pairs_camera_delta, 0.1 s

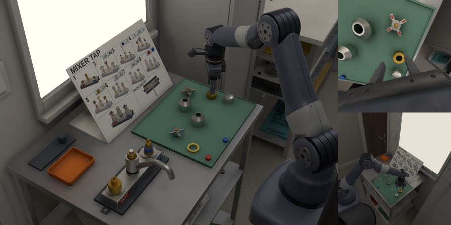R 164 -102 1642, -1 76 65, -2 -65 76, 55. Base. Camera 1917, 1 -76 -65

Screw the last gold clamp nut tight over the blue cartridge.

position x=+8 y=+2 z=+19 rotation rx=+0.5 ry=-3.0 rz=-2.6 | base forward=+0 left=+0 turn_left=+0.0
